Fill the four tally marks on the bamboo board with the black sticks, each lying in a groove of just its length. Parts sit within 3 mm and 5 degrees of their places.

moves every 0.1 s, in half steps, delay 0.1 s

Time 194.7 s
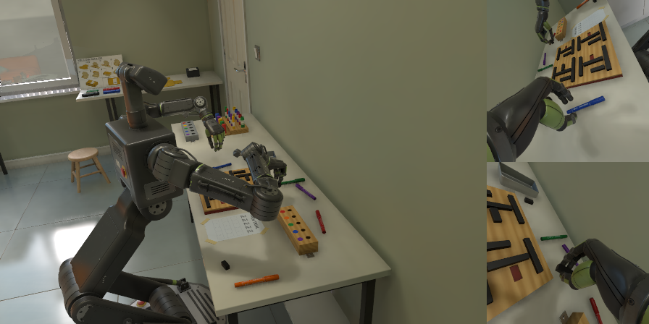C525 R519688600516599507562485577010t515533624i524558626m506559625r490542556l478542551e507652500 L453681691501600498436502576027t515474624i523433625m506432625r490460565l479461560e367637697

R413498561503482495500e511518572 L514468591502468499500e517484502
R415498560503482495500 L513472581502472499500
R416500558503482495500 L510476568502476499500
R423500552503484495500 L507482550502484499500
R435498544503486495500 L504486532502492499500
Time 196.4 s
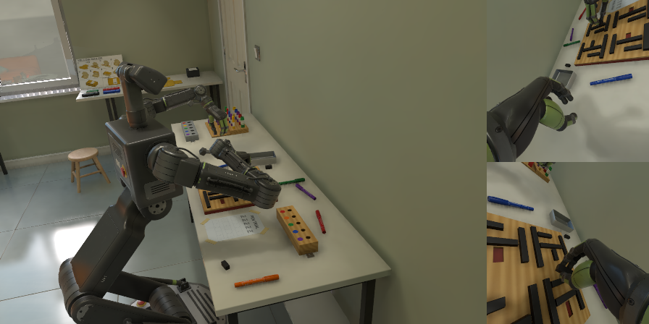C525 R487688624520597514543479588010t515533624i524557625m506559625r490543556l478542551e508661532 L457674717502600500417502555027t515474624i523433625m506432625r490460566l479461560e374634698

hold
B500501498
B498505491
B496511480
B494516469
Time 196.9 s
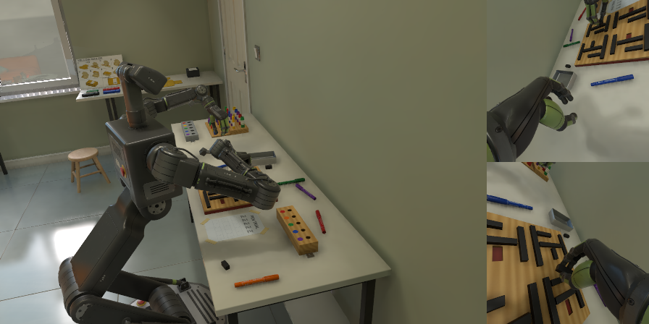C525 R487688623520597513544479587010t515533624i524557625m506559625r490543556l478542551e507661531 L459673717502600500418502557027t515474624i523433625m506432625r490460566l479461560e374634699

B493521460
B491526451
B490530443
B489534436
B489536430
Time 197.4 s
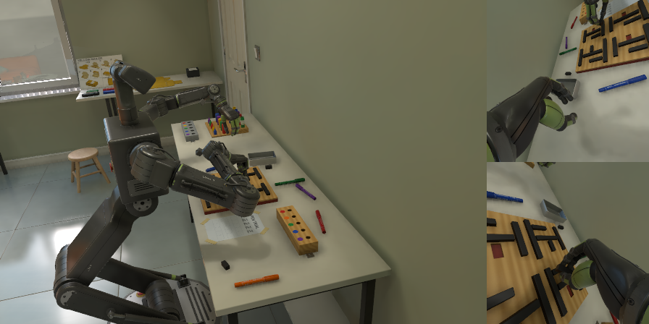C525 R484688616522597509559479578010t515533624i524557625m506559625r490543556l478542551e490661523 L474673713502600499429502571027t515474624i523433625m506432625r490460566l479461560e386634709

B488539425
B488541423
B487542421
L498498499 B487541421
B488541421
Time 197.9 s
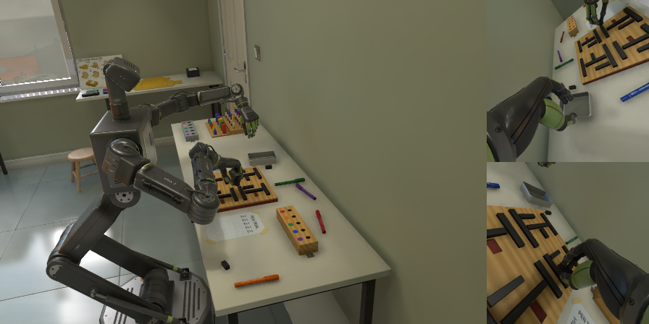C525 R479688606524597503579479558010t515533624i524557625m506559625r490543556l478542551e458661515 L497674702502600499453502588027t515474624i523433625m506432625r490460566l479461560e411634723

B488540424
B488538428
B489535433
L498496499500500500500 B490532439
B491527448
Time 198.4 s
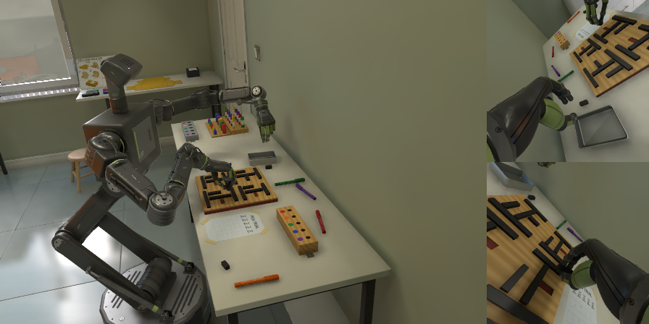C525 R471688598524597496592479534010t515533624i524557625m506559625r490543556l478542551e426661516 L514674686501600498478502598027t515474624i523433625m506432625r490460566l479461560e439634729

B492523456
B494518465
B496513474
B497508485
hold
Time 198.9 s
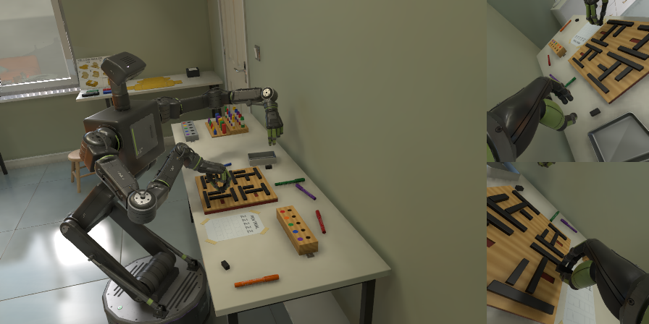C525 R467688594523597493595479521010t515533624i524557625m506559625r490543556l478542551e408661520 L522674676501600498492502600027t515474624i523433625m506432625r490460566l479461560e455634729

hold
hold
hold
hold
R497512503 L498510501
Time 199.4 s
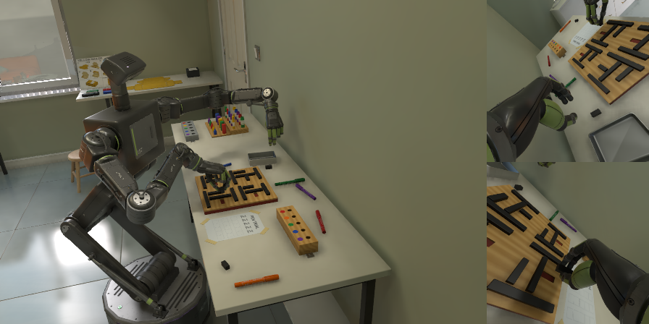C525 R466688594523597493596479521010t515533624i524557625m506559625r490543556l478542551e407661521 L522674675501600498492502600027t515474624i523433625m506432625r490460566l479461560e455634729

R496526501 L498524501
R496530501 L498542499
R496526501 L496552499
R496514501 L496554501
L499548502
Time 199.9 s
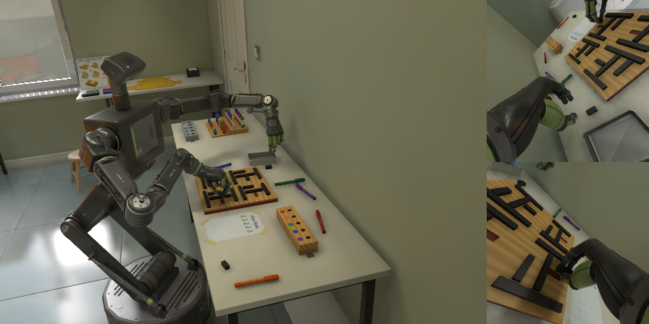C525 R466694595523597493596479521010t515533624i524557625m506559625r490543556l478542551e405665521 L522684676501600498493502600027t515474624i523433625m506432625r490460566l479461560e455637729

L498536501
L498524499
L498510499
hold
hold
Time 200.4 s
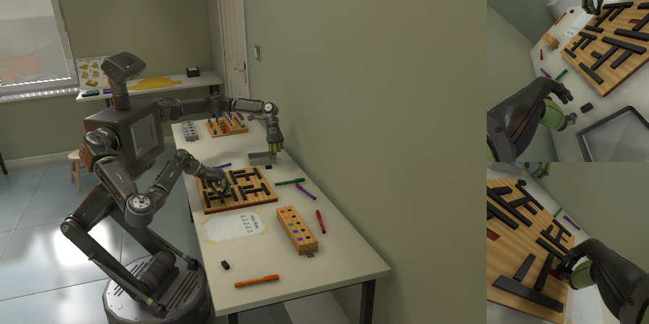C525 R466694595523597493596479521010t515533624i524557625m506559625r490543556l478542551e405665521 L522692676501600498492502600027t515474624i523433625m506432625r490460566l479461560e455640729

R498510501501502498500 L487510497
R497522503501502496500 L476524496
R497522503 L470530498
R496514501 L472528497
R498508499 L482532496
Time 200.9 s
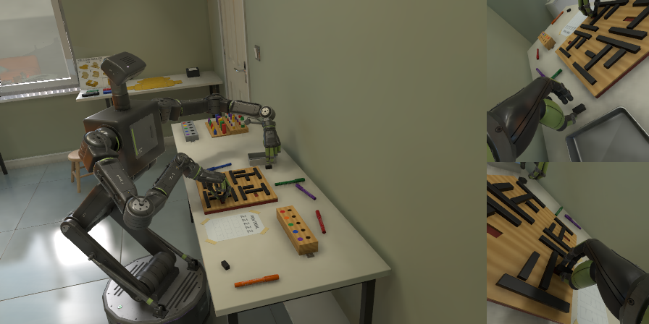C525 R466698595525597493595477520010t515533624i524557625m506559625r490543556l478542551e404668522 L517697676501600498492502600027t515474624i523433625m506432625r490460566l479461560e452642731

R498506501 L493534496
R497502503 L497530497e505504495
R496500507 L498524499
L500512500500498500500
hold
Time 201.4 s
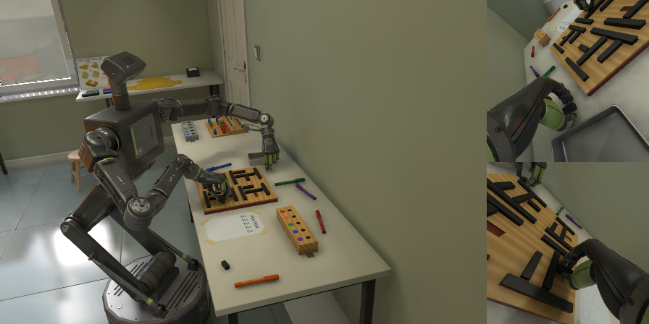C525 R466699596525597493595477520010t514533624i524557625m506559625r490543556l478542551e404669523 L516705675501600498492502600027t515474624i523433625m506432625r490460566l479461560e452643731

Rt504517495m500494498
Lt500500501
R498500501504500501500 L496502501
R499502496516500504500 L496496501t499501501
R498502494523500508500 L498492501t499496500i500504500m500504500
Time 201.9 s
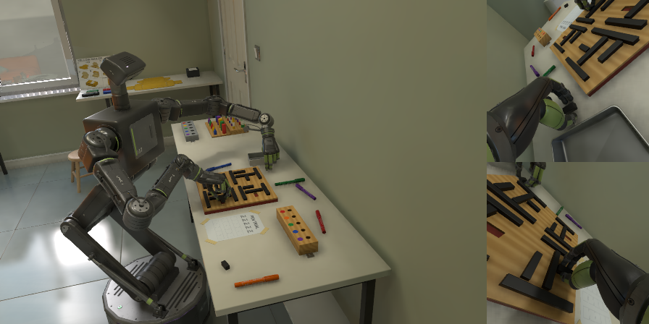C525 R466700596524597495595477519010t514533624i524557625m506559625r490543556l478542551e403669523 L516705675500600498492502600026t515473624i523433625m506432625r490460566l479461560e452643731

R496502493518500512500 L498492499t500495500
R493502496506500513500e504486493 Lt500494500i500504500m500504500
R498504499497500519500i497489496m500493497 Lt500495500i500505500m500504500
R504504501494500524500 Lt500495500m500504500
R504504501495500520500 Lt500495500i500505500m500504500
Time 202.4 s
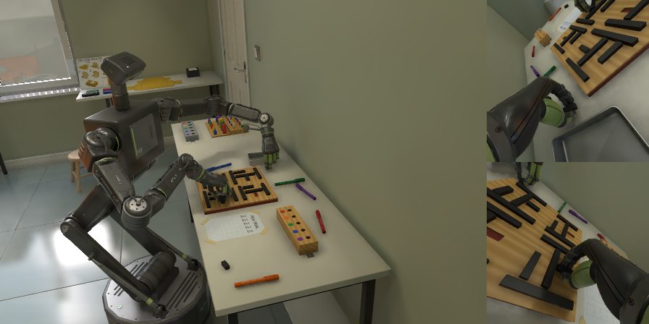C525 R465700595511599502598489517010t515534624i524558625m506559625r490543556l478542551e403667520 L516704675500600498492502600015t515467625i523438625m506438625r490460566l479461560e451643731

R504502501497500513500 Lt500500499i501500500m500505500
Lt501494498i500503499m500502499l500500499
R500500500501500502500 Lt501487496i499506498m500504498r500500497l501500497
Lt502481493i498508497m499506496
Lt502482494r500500497
